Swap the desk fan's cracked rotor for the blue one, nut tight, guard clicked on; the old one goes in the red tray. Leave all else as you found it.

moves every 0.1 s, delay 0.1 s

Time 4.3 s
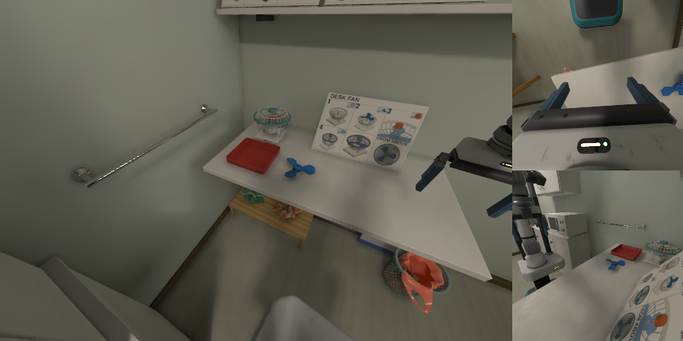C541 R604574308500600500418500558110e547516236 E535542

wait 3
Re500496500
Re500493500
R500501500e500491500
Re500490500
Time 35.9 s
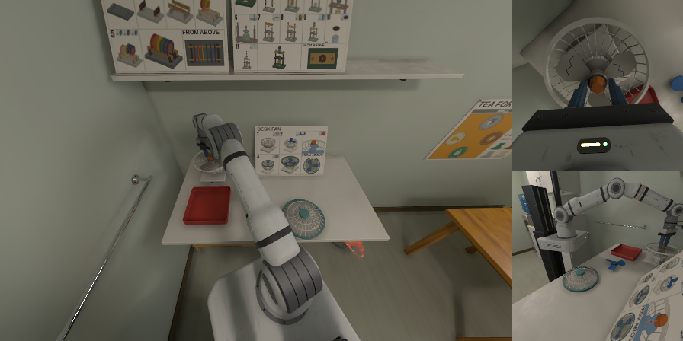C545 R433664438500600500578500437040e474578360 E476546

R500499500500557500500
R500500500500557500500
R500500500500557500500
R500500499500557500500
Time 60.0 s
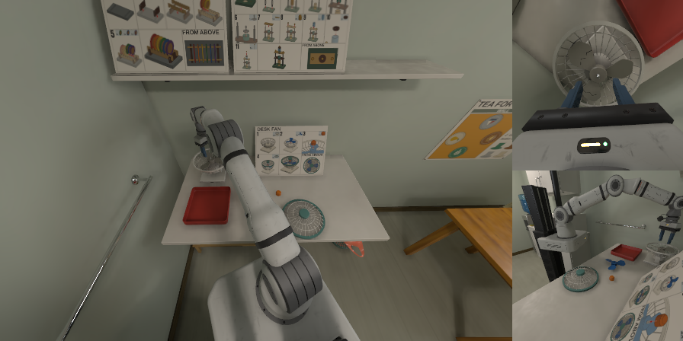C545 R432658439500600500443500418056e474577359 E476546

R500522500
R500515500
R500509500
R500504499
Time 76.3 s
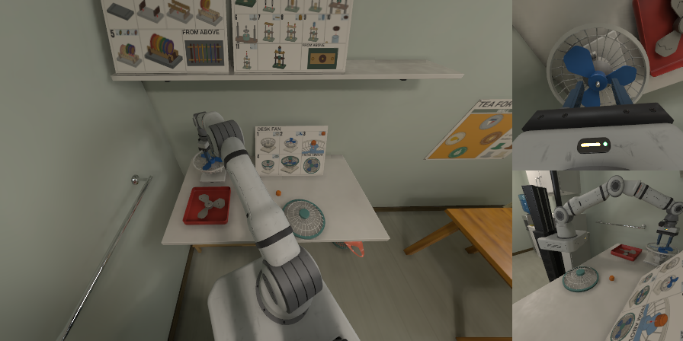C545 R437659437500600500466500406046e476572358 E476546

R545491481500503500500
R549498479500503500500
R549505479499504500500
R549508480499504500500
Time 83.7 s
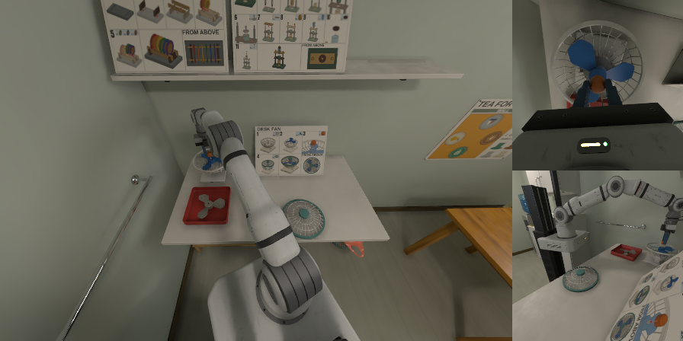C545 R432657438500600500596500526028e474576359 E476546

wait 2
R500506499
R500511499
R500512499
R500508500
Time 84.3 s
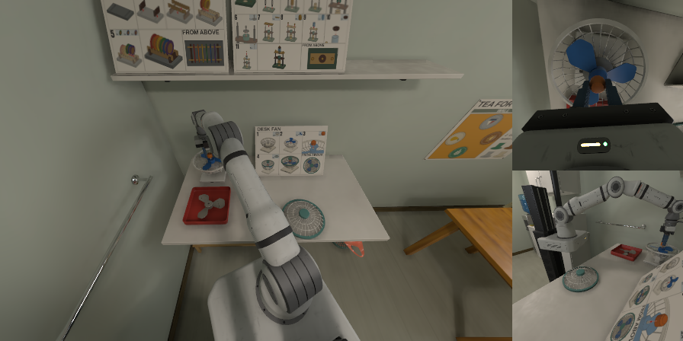C545 R432661438500600500597500526028e474577359 E476546

R500505500
R500505500
R500505500
R500505500
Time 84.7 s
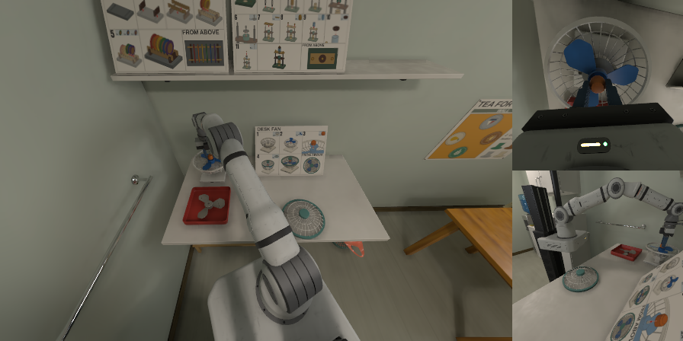C545 R432663438500600500597500526028e474578360 E476546

hold
hold
R499503500500523500500
R499503500500546500500
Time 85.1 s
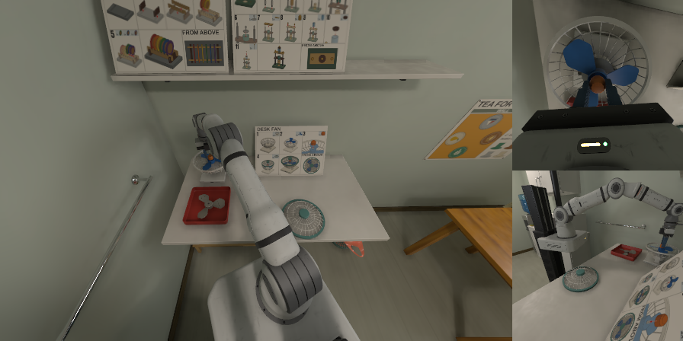C545 R432663438500600500599500515028e473578360 E476546

R499503500500556500500
R499503500500558500500
R499503501500558500500
R499503501500558500500
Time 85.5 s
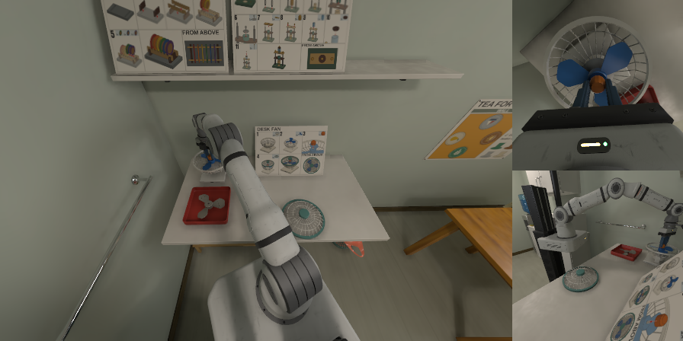C545 R432663438500600500578500437028e473579360 E476546

R499503501500558500500
R499503501500558500500
R499503501500558500500
R499503501500558500500
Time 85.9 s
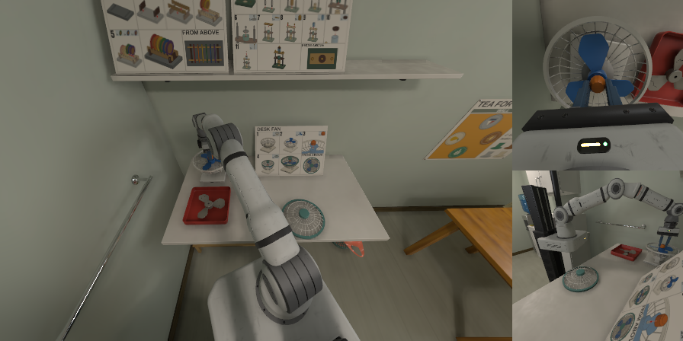C545 R432663439500600500506500400028e473579360 E476546

R500503501500557500500
R500503501500557500500
R500503501500558500500
R500503501500558500500
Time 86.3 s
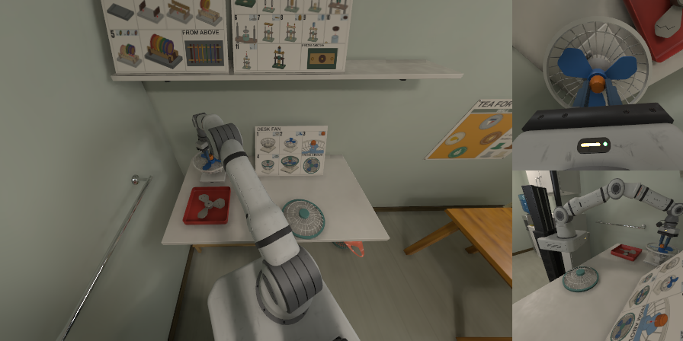C545 R432663439500600500430500429028e473579360 E476546

R500503501500558500500
R500503501500558500500
R500503500501558500500
R500503500501558500500
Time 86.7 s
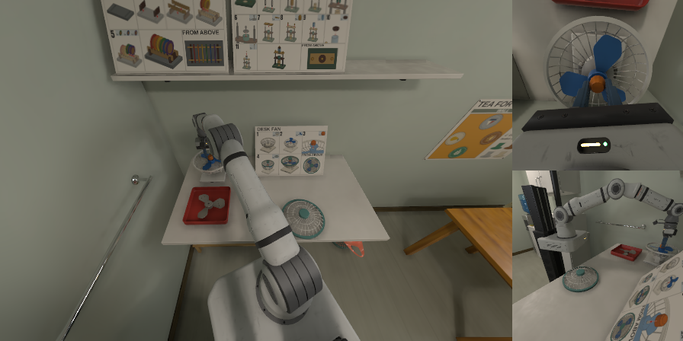C545 R432663439500600500400500504028e473579360 E476546

R500503500500558500500
R500503500500558500500
R500503500500558500500
R500503500500558500500
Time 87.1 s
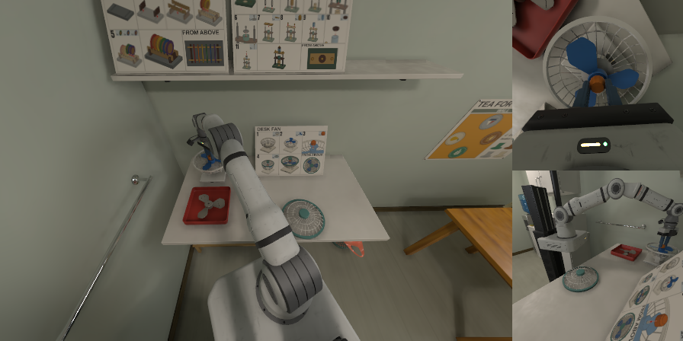C545 R432663439500600500436500577028e473579360 E476546

R500503499500558500500
R500503499501558500500
R500503499501557500500
R499503499500557500500
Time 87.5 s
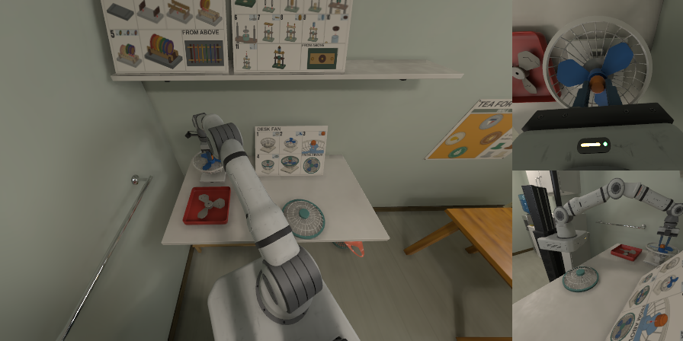C545 R432663438500600500514500599028e473578360 E476546

R499503499500558500500
R499503499501554500512
R499503499500535500500
R499503500500514500500
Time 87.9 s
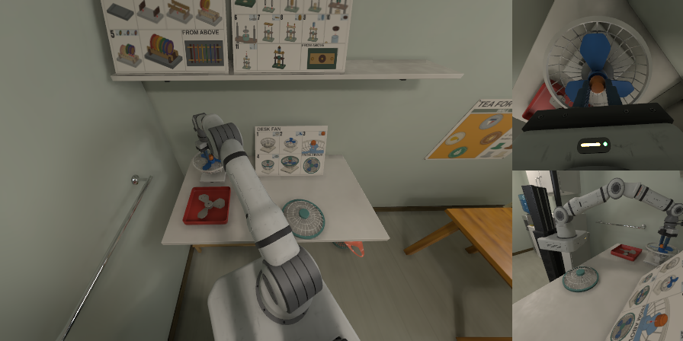C545 R432663438500600500575500567028e473578360 E476546

hold
hold
hold
hold
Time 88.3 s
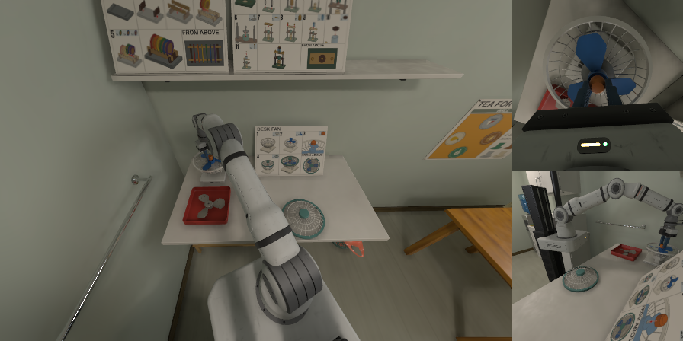C545 R432664438500600500576500565037e473579360 E476546

hold
R501499499500496500500
R500499500500478500500
R500499500500459500500
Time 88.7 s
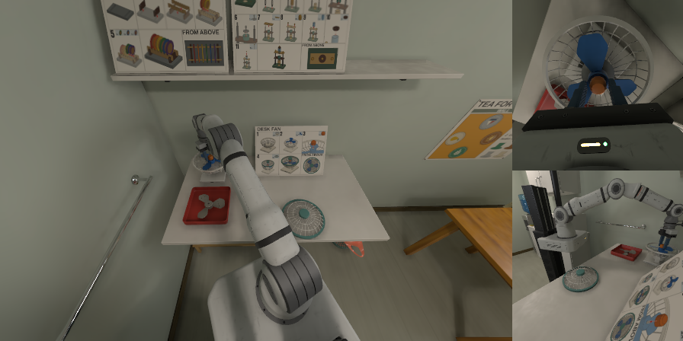C545 R432664438500600500567500574040e473579360 E476546

R500499500500449500500
R500499500500447500500
R500499500500446500500
R500500500500446500500
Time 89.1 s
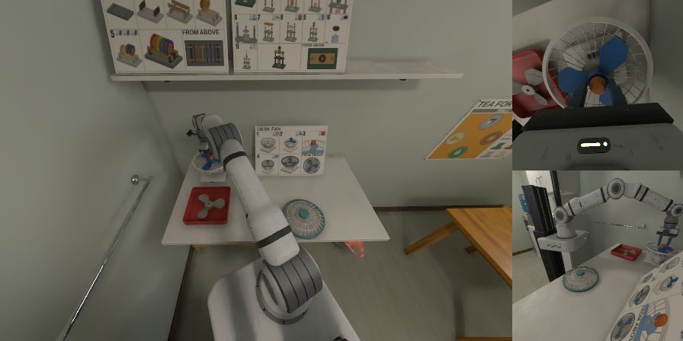C545 R432664438500600500497500600040e473579360 E476546

R501499500500446500500
R501499500499447500500
R500499500499447500500
R500500500500446500500
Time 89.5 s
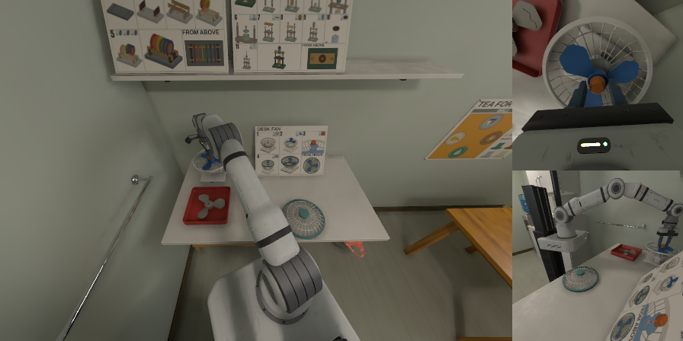C545 R432664438500600500428500569040e473579360 E476546

R500500500500446500500
R500499499500446500500
R500499500500447500500
R500499500500447500500
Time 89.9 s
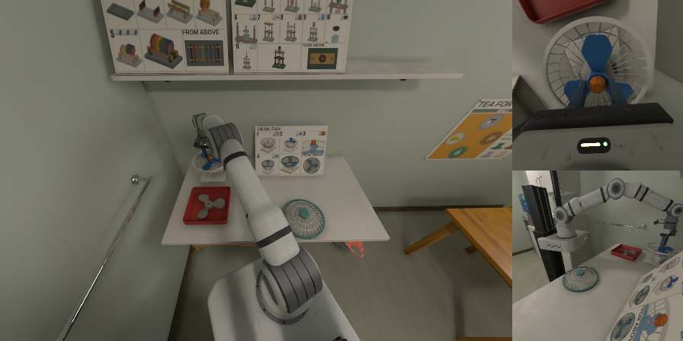C545 R432664438500600500400500497040e474578360 E476546

R500500500500446499500
R500500500500446500500
R500499500500447500500
R501499500500447500500
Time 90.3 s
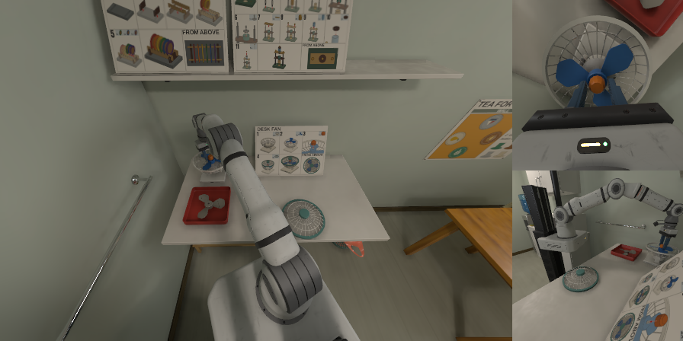C545 R432664438500600500431500428040e474579360 E476546

R500499499500446500500
R500500500500446500500
R500499500500446500500
R500499500500447499500
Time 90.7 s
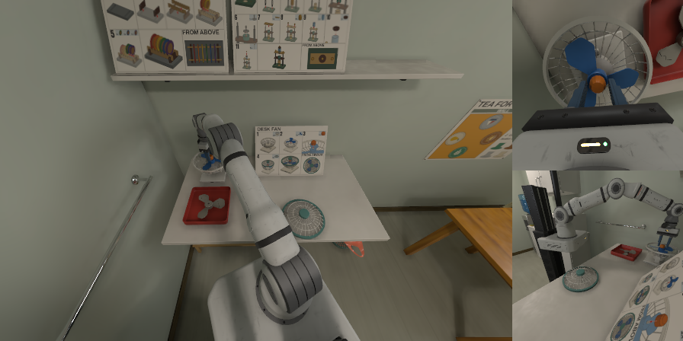C545 R432664438500600500503500400040e474579360 E476546

R500499500500447499500
R500500500500450500500
R500500500500468500500
R500500500500488500500
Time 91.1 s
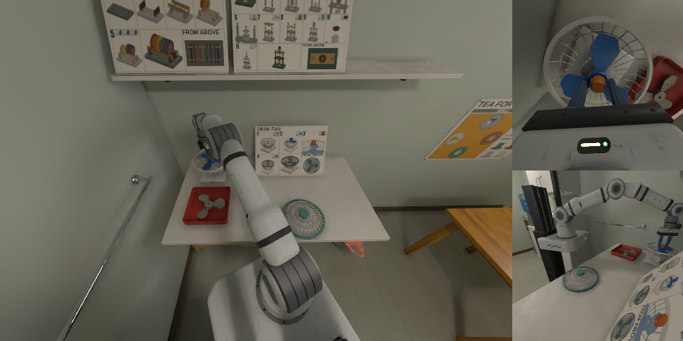C545 R432663438500600500563500423040e473579360 E476546

hold
R501500500500500500460
hold
hold
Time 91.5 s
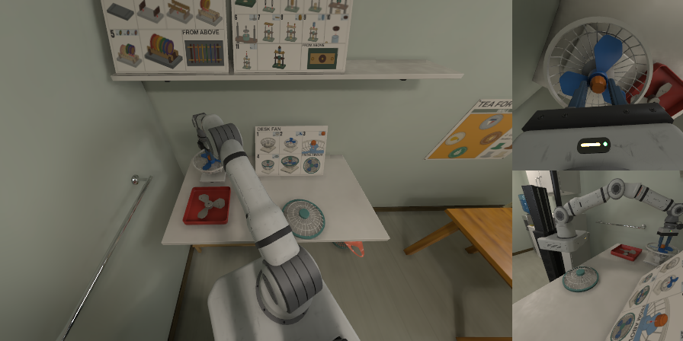C545 R432664439500600500565500424030e473579360 E476546

hold
R499499500500504500500
R499499500500523500500
R499499500501544500500
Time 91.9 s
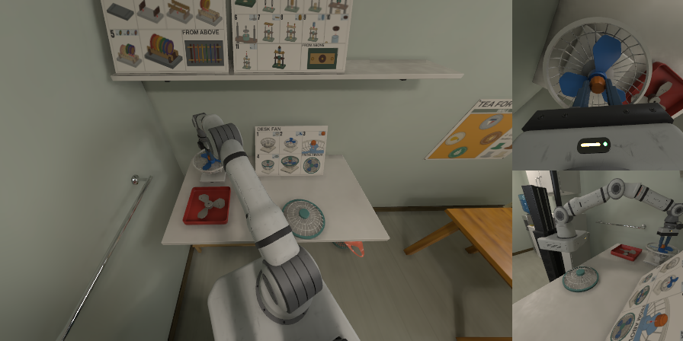C545 R432664438500600500554499416028e473579360 E476546

R499499500501555500500
R499499500501558501500
R499499500501558501500
R499499500501558500500
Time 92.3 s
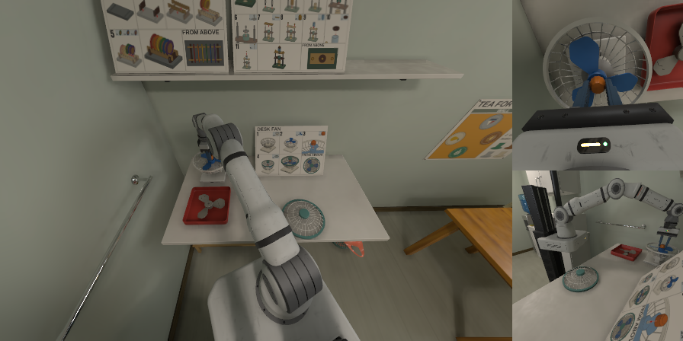C545 R432664438500600499476500403028e473579360 E476546

R499499500501557500500
R499499500501557500500
R499499501501557500500
R499499501501557500500
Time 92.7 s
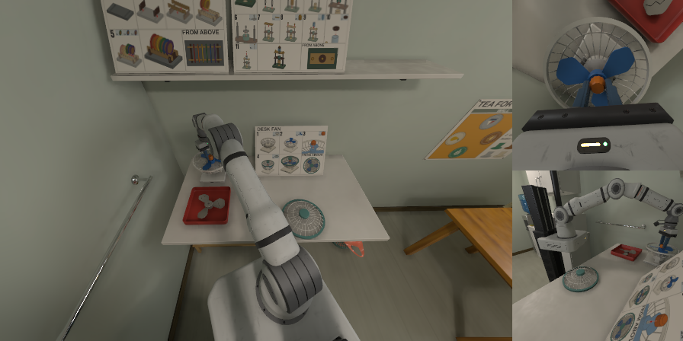C545 R432664438500600499412500453028e473579360 E476546

R499499501501557500500
R499499501501557500500
R500499501501557500500
R500499501501557500500
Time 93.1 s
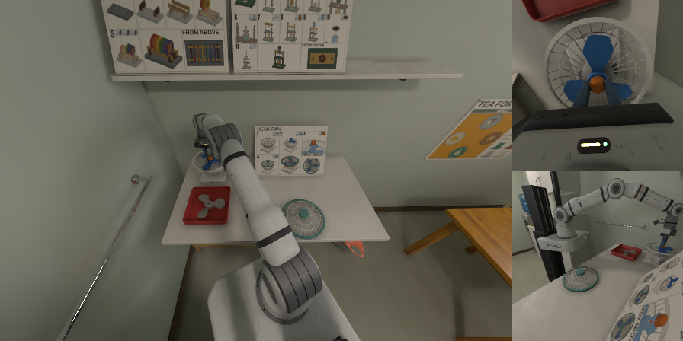C545 R432664438500600499406500533028e474579360 E476546

R500499501501557500500
R500499501501557500500
R500499501501557499500
R500499500500557499500
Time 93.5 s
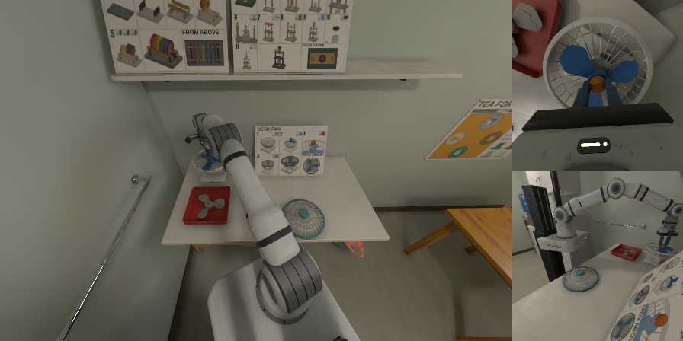C545 R432664438500600500452500588028e474578360 E476546

R500499500501557500500
R500499500501557500500
R500499500500557500500
R500499500501554500500
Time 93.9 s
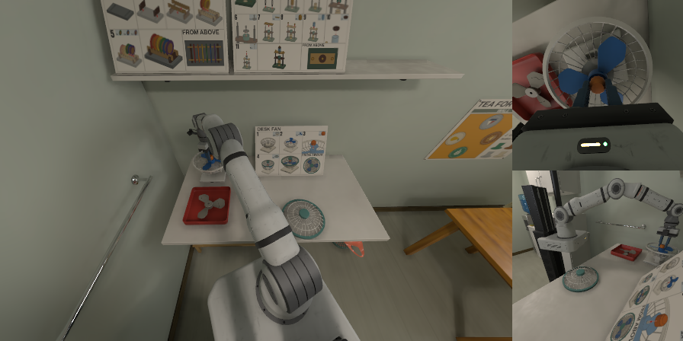C545 R432664438500600499542500591028e473579360 E476546

R500499500501534500500
R500499500500513500500
hold
hold
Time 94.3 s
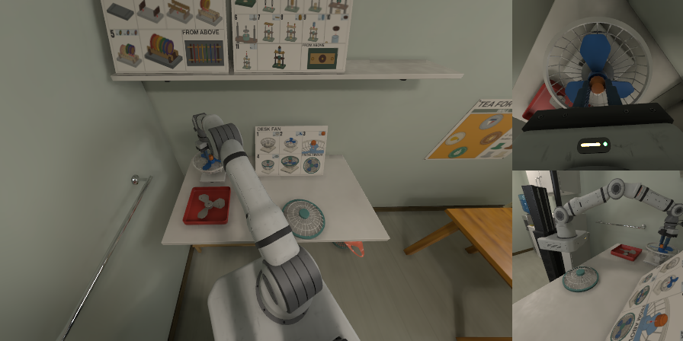C545 R432664438500600500568500573028e473579360 E476546

R500499500500500500512
hold
hold
hold
R500501500500496500500
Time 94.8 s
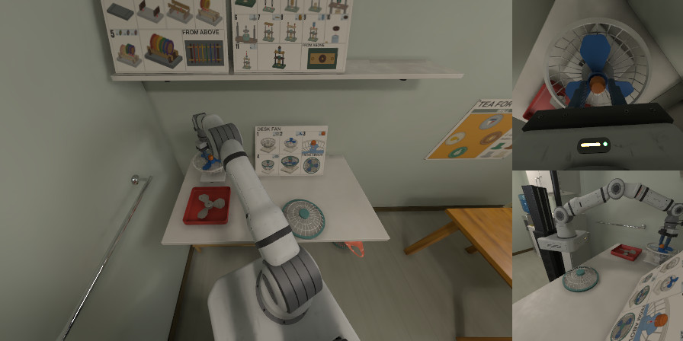C545 R432663439500600500568500573040e473579360 E476546

R500501499500478500500
R500500499500459500500
R500499500500449500500
R500499500500446500500
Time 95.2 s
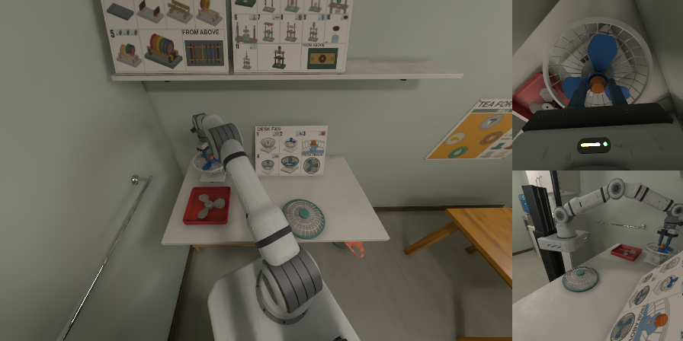C545 R432664438500600500534500594040e473579360 E476546

R500500500500446500500
R500500500500446500500
R501500500500446500500
R501500500500447500500
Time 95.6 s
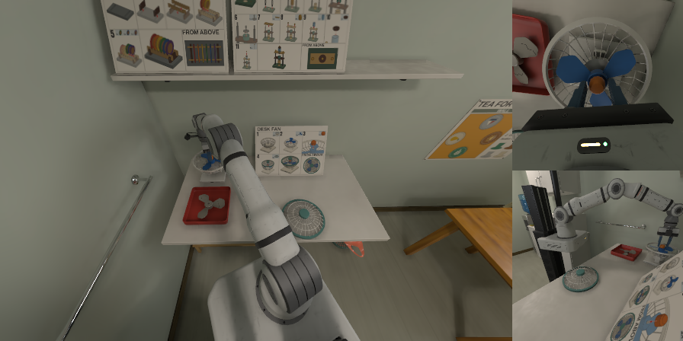C545 R432664439500600500457500590040e473579360 E476546

R500499500500447500500
R500499499500446500500
R500499499500446499500
R500499500500447499500
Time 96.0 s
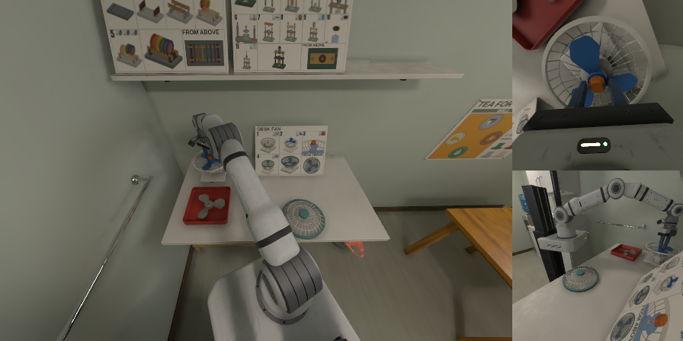C545 R432664438500600500406500533040e474578360 E476546

R500500500499447500500
R500500500499446500500
R500500500500446500500
R500500499500446500500
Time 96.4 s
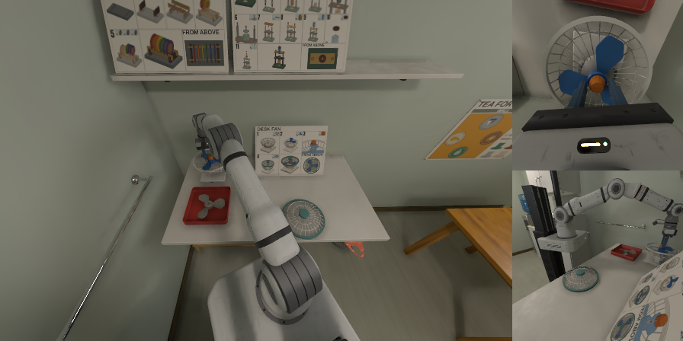C545 R432664438500600500410500457040e473579360 E476546

R500500499500447500500
R500499500500447500500
R500499500500446500500
R500500500500446500500
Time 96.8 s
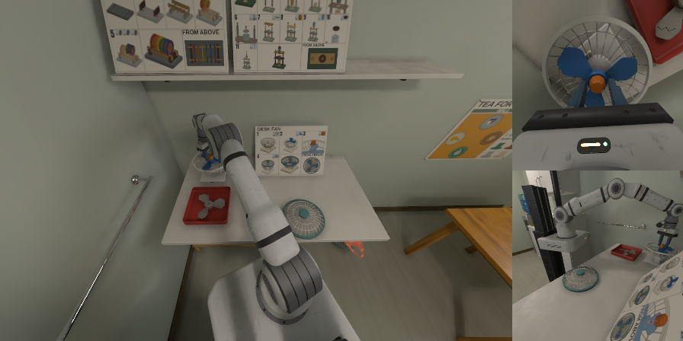C545 R432664438500600500466500406040e473579360 E476546

R501500500500447500500
R501499500500447500500
R500499500500446500500
R500500500500450500500
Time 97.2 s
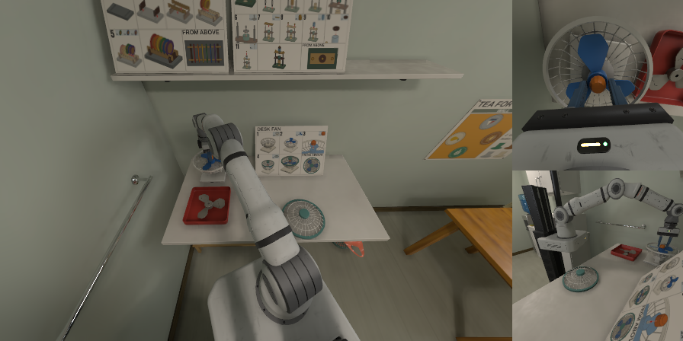C545 R432664438500600500543500410040e474579360 E476546

R500500500500468500500
hold
hold
R500500500500500500460
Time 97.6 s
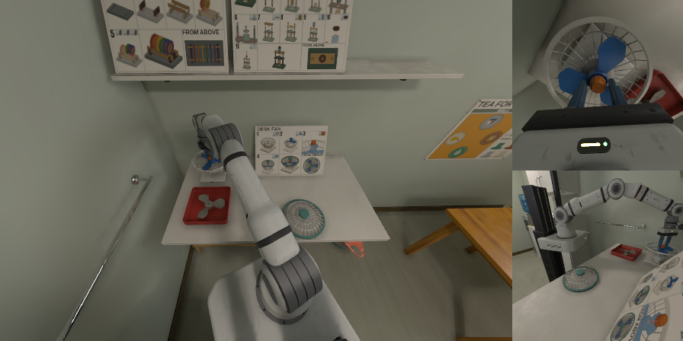C545 R432664438500600500574500432040e473579360 E476546

hold
hold
hold
hold
